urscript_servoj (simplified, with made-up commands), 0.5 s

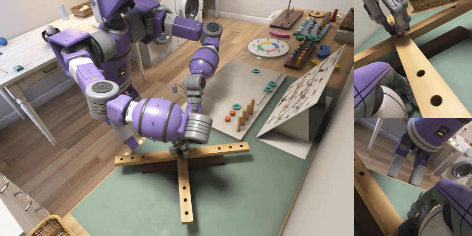R joints 119 26 -102 49 126 -107 -132, 538 -188 107, -1 2 -100, -92 40 2, 47, tips 15 16 124, 24 77 125, 6 77 125, -10 40 66. L joints 106 29 -100 104 61 -41 39, 471 -58 19, -13 -11 -98, -65 76 0, 20, tips 15 -29 124, 24 -64 125, 6 -65 125, -10 -40 66. Torso joints 387. Base. Camera 876 -542 736, -49 52 -70, 79 61 -10
right: servoj([2.0842, 0.4499, -1.7742, 0.8515, 2.1957, -1.8672, -2.3068])
right: rq_move(131)
right: set_thumb([0.015, 0.016, 0.124])
right: set_index([0.024, 0.077, 0.125])
right: set_middle([0.006, 0.077, 0.125])
right: set_ring([-0.010, 0.040, 0.066])
left: servoj([1.8574, 0.5091, -1.7388, 1.8133, 1.0584, -0.7184, 0.6774])
left: rq_move(201)
left: set_thumb([0.015, -0.029, 0.124])
left: set_index([0.024, -0.064, 0.125])
left: set_middle([0.006, -0.065, 0.125])
left: set_ring([-0.010, -0.040, 0.066])
set_torso([0.387])
set_base([0.000, 0.000, 0.0000])

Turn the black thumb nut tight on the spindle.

right: servoj([2.1023, 0.3809, -1.8273, 0.8112, 2.1326, -1.9381, -2.4911])
right: rq_move(144)
right: set_thumb([0.015, 0.021, 0.124])
right: set_index([0.024, 0.072, 0.125])
right: set_middle([0.006, 0.073, 0.126])
left: servoj([1.8564, 0.5096, -1.7391, 1.8130, 1.0582, -0.7169, 0.6768])
left: rq_move(200)
left: set_middle([0.006, -0.064, 0.125])
